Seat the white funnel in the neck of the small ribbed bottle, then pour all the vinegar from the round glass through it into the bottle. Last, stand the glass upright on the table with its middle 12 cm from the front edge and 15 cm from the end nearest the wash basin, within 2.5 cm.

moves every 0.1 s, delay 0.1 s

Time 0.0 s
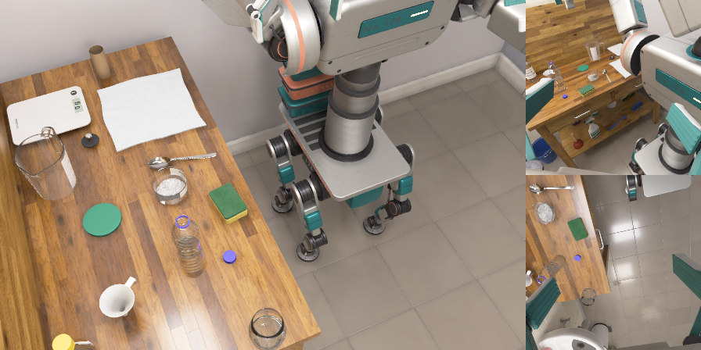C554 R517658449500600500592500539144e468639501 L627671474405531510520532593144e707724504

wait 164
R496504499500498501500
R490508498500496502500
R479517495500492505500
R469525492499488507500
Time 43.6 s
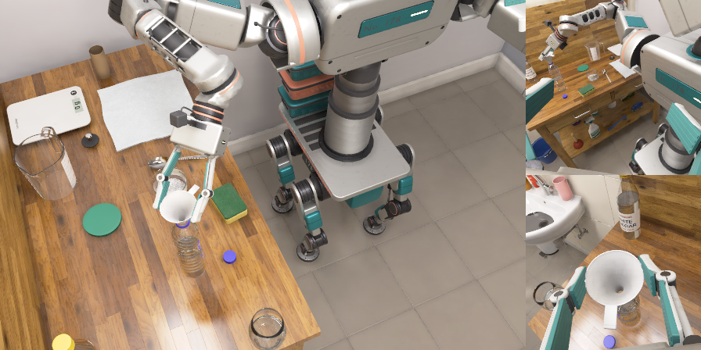C554 R458721392468559426408501540070e427685507 L628671474405531510520532593144e707724504

hold
hold
hold
hold
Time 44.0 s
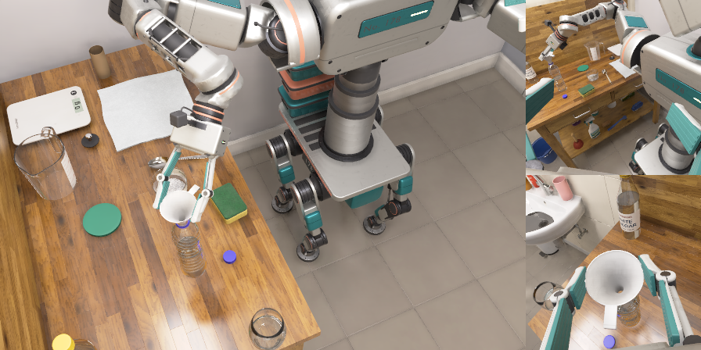C554 R458721392468559426408501540070e427685507 L628671474405531510520532593144e707724504

hold
hold
hold
hold
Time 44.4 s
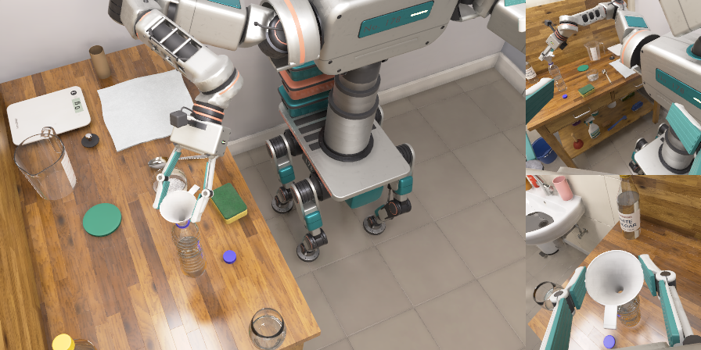C554 R458721392468559426408501540070e427685507 L628671474405531510520532593144e707724504

hold
hold
hold
hold
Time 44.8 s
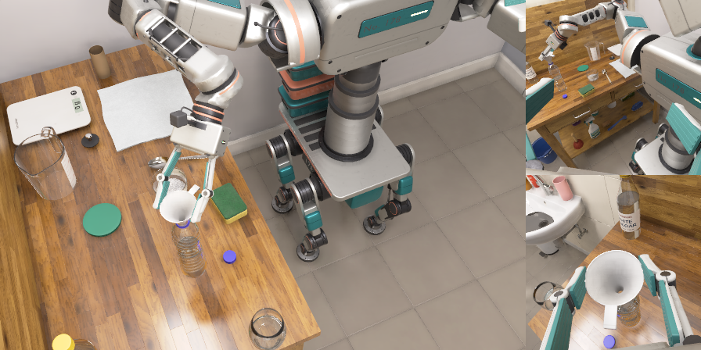C554 R458721392468559426408501540070e427685507 L628671474405531510520532593144e707724504

hold
hold
hold
hold
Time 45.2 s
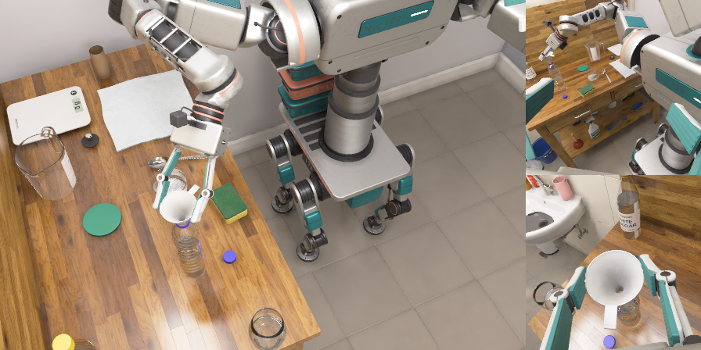C554 R458721392468559426408501540070e427685507 L628671474405531510520532593144e707724504

hold
hold
hold
hold
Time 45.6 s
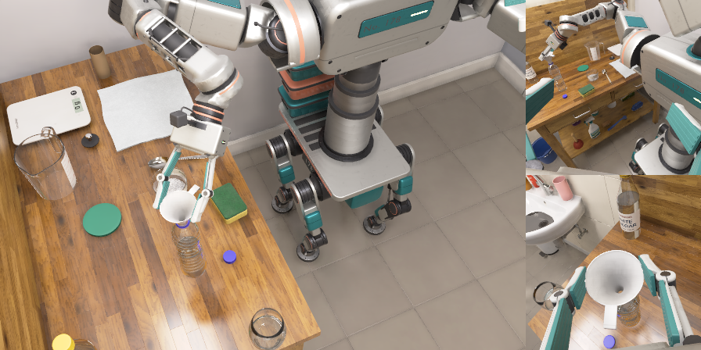C554 R458721392468559426408501540070e427685507 L628671474405531510520532593144e707724504

hold
hold
hold
hold
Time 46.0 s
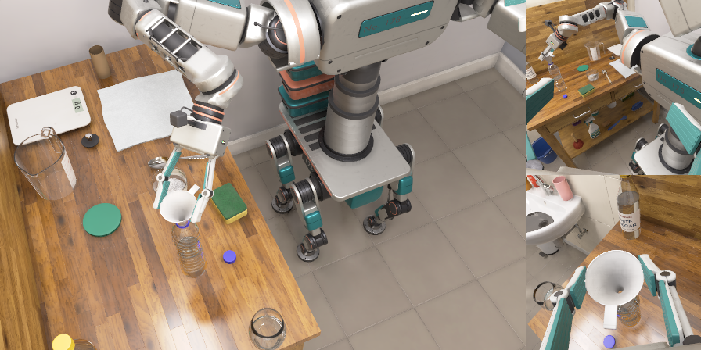C554 R458721392468559426408501540070e427685507 L628671474405531510520532593144e707724504

hold
hold
hold
hold
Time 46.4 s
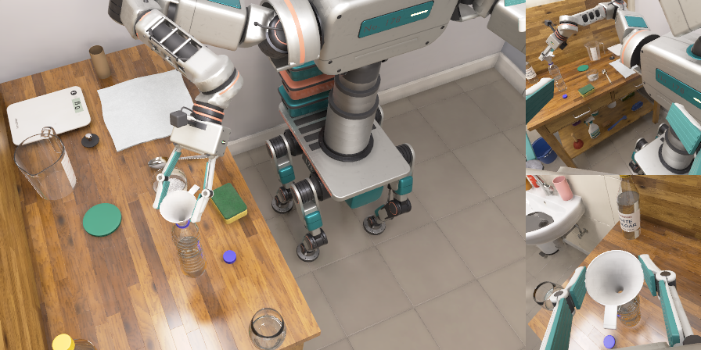C554 R458721392468559426408501540070e427685507 L628671474405531510520532593144e707724504

hold
hold
hold
hold
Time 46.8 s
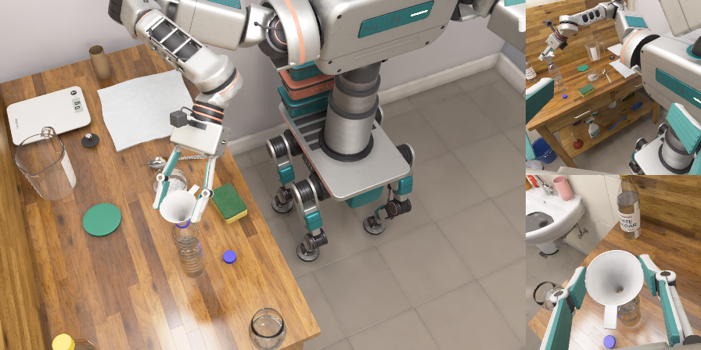C554 R458721392468559426408501540070e427685507 L628671474405531510520532593144e707724504

hold
hold
hold
hold
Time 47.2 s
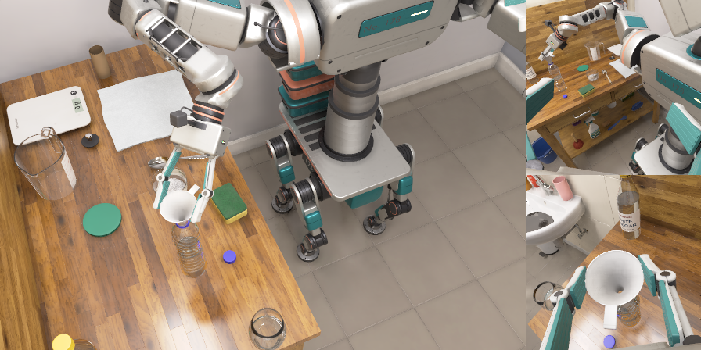C554 R458721392468559426408501540070e427685507 L628671474405531510520532593144e707724504

hold
hold
hold
hold
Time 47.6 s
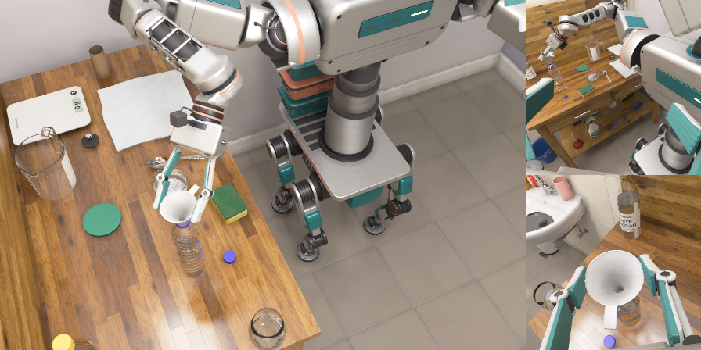C554 R458721392468559426408501540070e427685507 L628671474405531510520532593144e707724504

hold
hold
hold
hold
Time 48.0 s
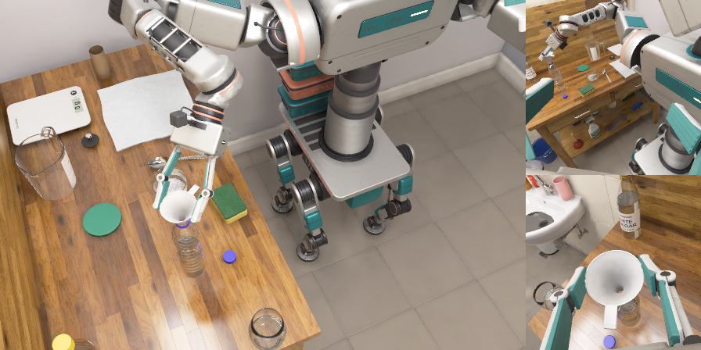C554 R458721392468559426408501540070e427685507 L628671474405531510520532593144e707724504

hold
hold
hold
hold
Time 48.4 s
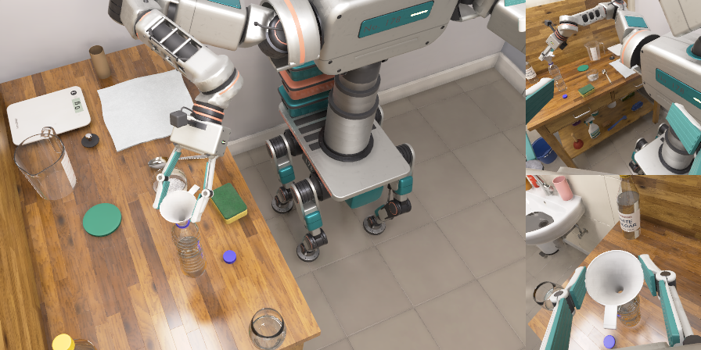C554 R458721392468559426408501540070e427685507 L628671474405531510520532593144e707724504

hold
hold
hold
hold
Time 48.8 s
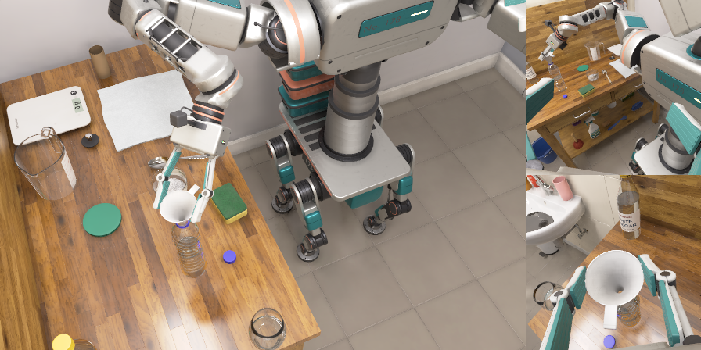C554 R458721392468559426408501540070e427685507 L628671474405531510520532593144e707724504

hold
hold
hold
hold
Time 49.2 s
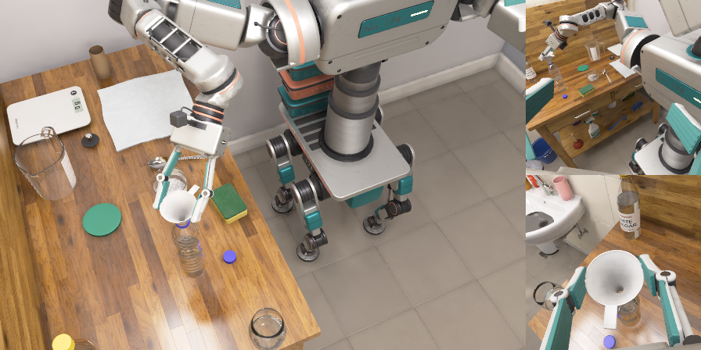C554 R458721392468559426408501540070e427685507 L628671474405531510520532593144e707724504

hold
hold
hold
hold
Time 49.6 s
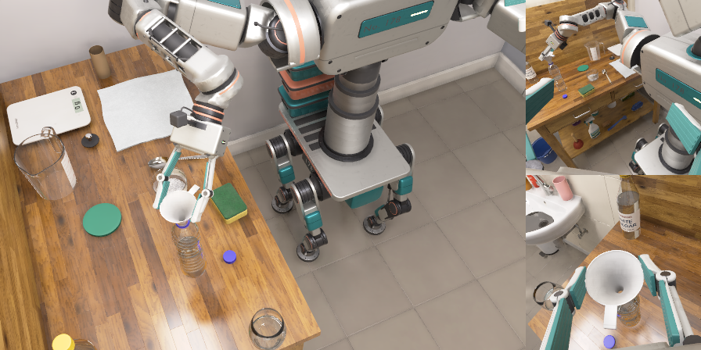C554 R458721392468559426408501540070e427685507 L628671474405531510520532593144e707724504

hold
hold
hold
hold
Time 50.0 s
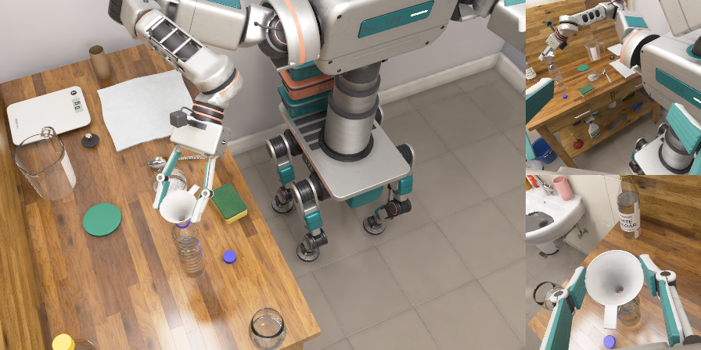C554 R458721392468559426408501540070e427685507 L628671474405531510520532593144e707724504

hold
hold
hold
hold
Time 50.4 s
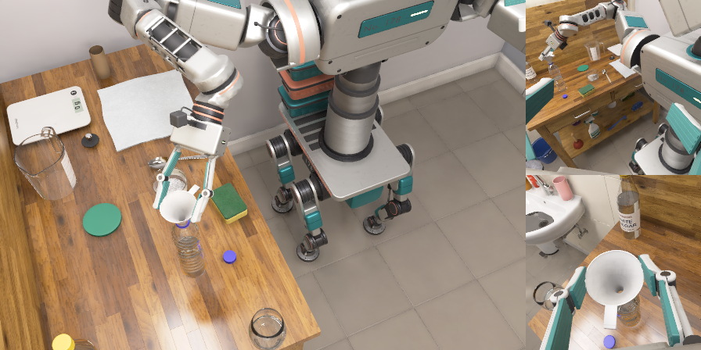C554 R458721392468559426408501540070e427685507 L628671474405531510520532593144e707724504

hold
hold
hold
hold
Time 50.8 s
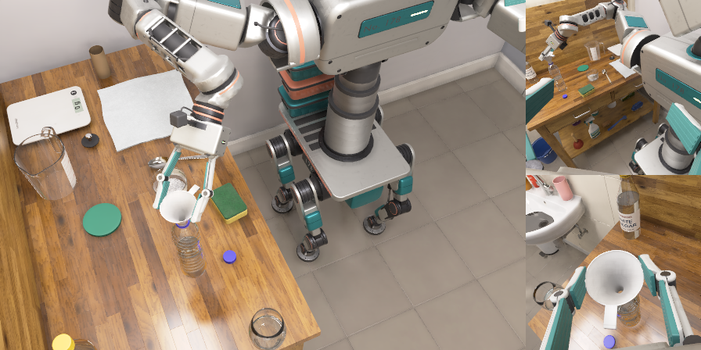C554 R458721392468559426408501540070e427685507 L628671474405531510520532593144e707724504

hold
hold
hold
hold
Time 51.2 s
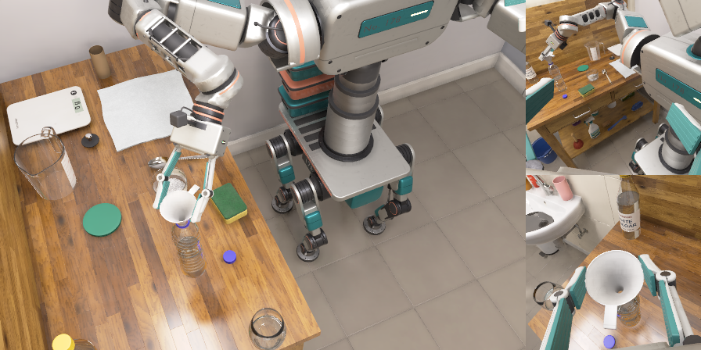C554 R458721392468559426408501540070e427685507 L628671474405531510520532593144e707724504

hold
hold
hold
hold
